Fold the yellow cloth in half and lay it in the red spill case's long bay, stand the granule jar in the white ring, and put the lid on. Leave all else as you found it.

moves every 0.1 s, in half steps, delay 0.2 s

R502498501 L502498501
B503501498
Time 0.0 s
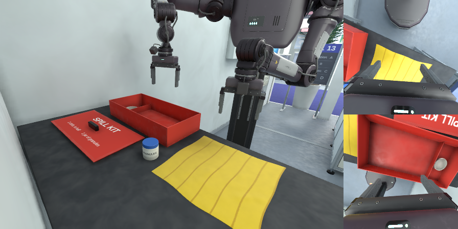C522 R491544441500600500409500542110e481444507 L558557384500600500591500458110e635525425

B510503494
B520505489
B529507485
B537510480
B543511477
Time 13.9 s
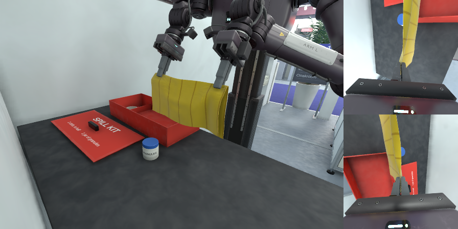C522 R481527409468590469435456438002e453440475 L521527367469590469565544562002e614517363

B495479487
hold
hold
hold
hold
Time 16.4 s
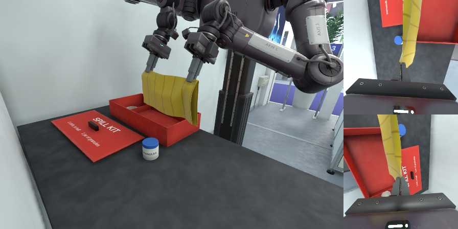C522 R474527420467590471433456440002e448440489 L513527377467590471567544560002e604517370

hold
hold
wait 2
R490498509e501494520 L490498511
R471496517500498500500e503490549 L476496520500498500500
R445492529500494500500e506502595 L453492536500494500500
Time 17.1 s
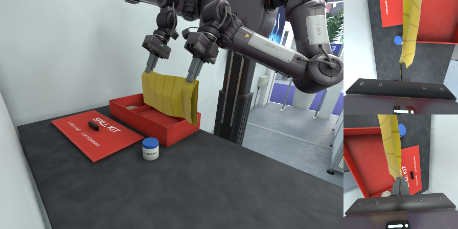C522 R474527420467590471433456440002e448440490 L512527377467590471567544560002e603517370

R425492540500494500500 L433492549498494500500
R416496545500494500500 L427496555498494500500
R420500544500494500500 L431500554500494502500
R442502532500494500500 L450502539502496501500
R465504519 L471504523500498502500
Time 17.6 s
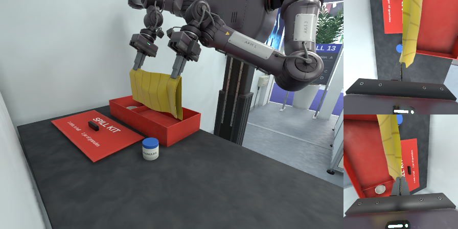C522 R455526429469590469436456437002e453446520 L496526388469590468564544563002e582515371

R487502507500498502500 L490502509500498502500
hold
R504498499
hold
hold
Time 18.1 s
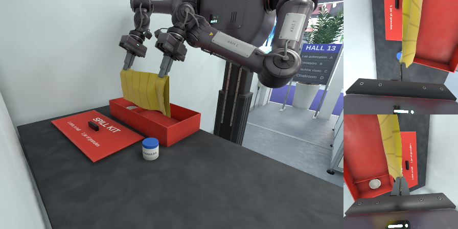C522 R448527433469590468437456436002e455448526 L490527392469590468562544565002e578514373

hold
hold
hold
hold
hold
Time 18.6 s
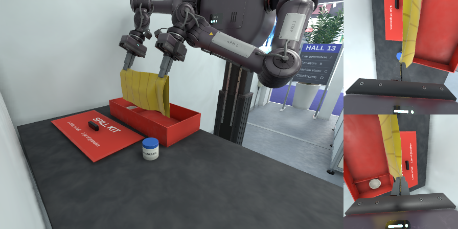C522 R448527433469590468437456436002e456448526 L490527393469590468562544564002e577514373

hold
hold
hold
hold
hold
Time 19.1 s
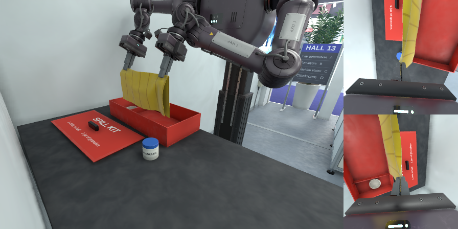C522 R448527433469590468437456436002e456448526 L490527393469590468562544564002e577514373

hold
hold
hold
hold
hold
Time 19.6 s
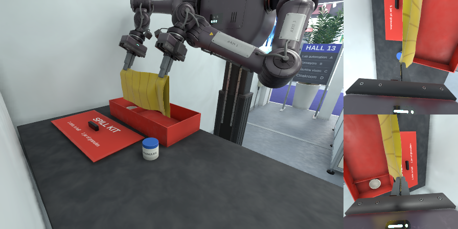C522 R448527433469590468437456436002e456448526 L490527392469590468562544564002e577514373

hold
R502508501502500500500 L502510501501500498500
R500522502505500497500 L503526503505500495500
R500546502510500489500 L500546502510500491500
R502566501513500487500 L502566501513500487500
R505574503515500486500 L505576505515500484500
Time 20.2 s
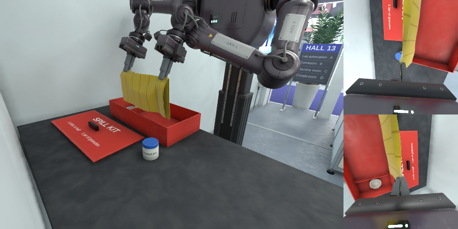C522 R448531433472591471437459434002e454449523 L490531393472591471564540566002e578517377

R510574508517500484500 L510574508515500484500
R521566518513500487500 L523566517513500487500
R531558528512500489500 L531558528512500491500
R537552534510500489500e494510485 L537552534510500491500
R538550538510500489500 L539552536510500489500
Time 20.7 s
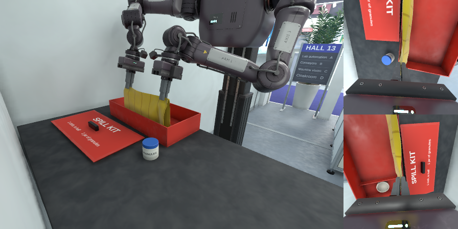C522 R451552437486598486432480430002e450452513 L493552397486598485568520570002e583524390

R537548536508500492500e499524496 L537552536510500489500e511508520
R537550536508500492500e500530498 L537550536510500491500e524512531
R535548535508500492500e499522496 L537548534508500492500
R537546532508500492500e498522492 L537546532508500492500
R537544532509500494500e497520488 L534546531507500494500
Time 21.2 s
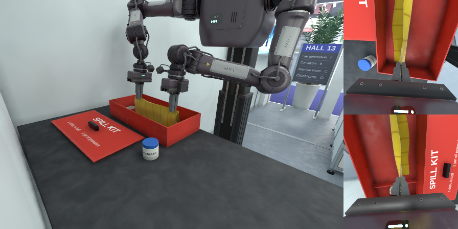C522 R460565446494600493431491428002e450457512 L502565406494600494569509572002e591528398

R532544531507500494500e501524494 L534546531507500494500
R530540530505500495500e503526505 L532540529505500495500
R530538530 L529538528503500497500
R529532526 L529534528
R526528525 L528530524
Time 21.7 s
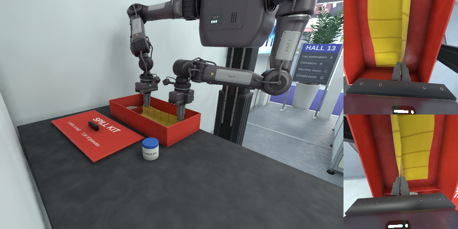C522 R469579456500600500431500428002e450464512 L511579415500600500570500572002e597530405

R521520518 L521520518
R515514511 L513514511
R507506504 L507506504
hold
R502498501
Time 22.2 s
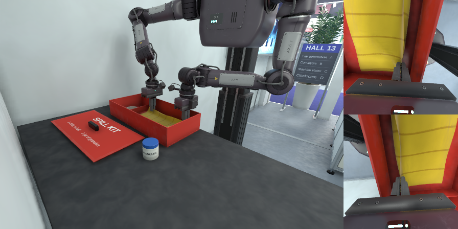C522 R474584460499600500431499428002e451466513 L516584419500600500570500572002e602530408

hold
R504498499502500500523 L502498501500500500523
hold
R502498500500500500500 L502500500
hold
hold
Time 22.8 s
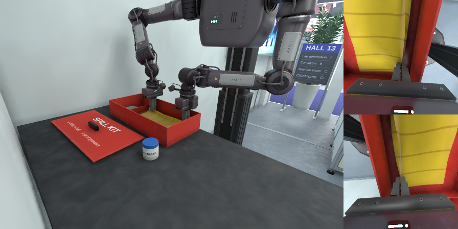C522 R474584460500600500431500428012e451466513 L516584419500600500570500572007e601530408

hold
hold
hold
R502482500 L502482500
R502462500 L502460500
R501434498 L502434500
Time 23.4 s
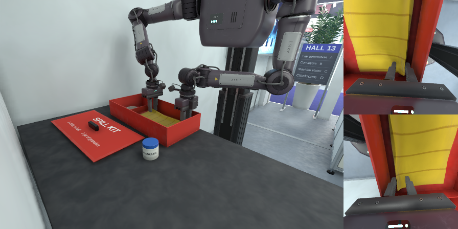C522 R474584460500600500431500428025e451466514 L516584420500600500570500572025e601530407

R501416494 L504418499
R496424474500502500500 L502426500
R491442453500504500530 L500446498
R484464426500506498500e478486433 L495470495
R482482406500508498540 L495490495
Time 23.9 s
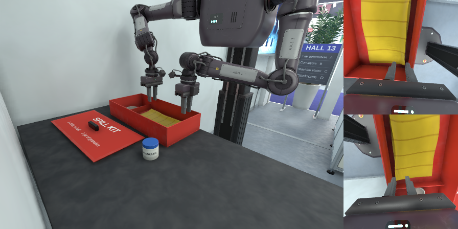C522 R472565455500600499430499429025e451460516 L515565419500600500570500572025e597528396

R486488398500508500540 L495498497
R492488397498508500540 L497498497
R498490398498508499538 L500498498
R504490398498506499500 L500500500
R510490397498506499500 L500500500
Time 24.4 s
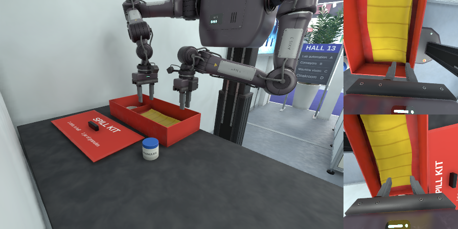C522 R468561430501600499425500434065e447460491 L514564418500600500570500572025e595528396

R515492398498508500500e515504406
R521496398498508500500e522500402
R525496399498508499500
R530498402498508499500 L504500501
R532502402498508500500 L505500503
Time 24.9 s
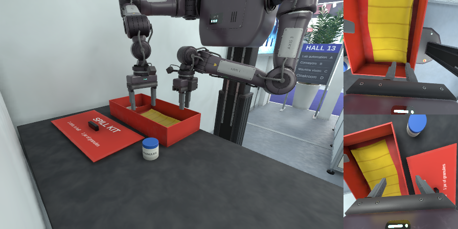C522 R472560401502600497420500439081e452461465 L513564418500600500570500572025e595528396

R534508401498508500500
R533514406498508499500
R526526418498506499500
R519534434498504500500 L502500501
R510534463498504500500
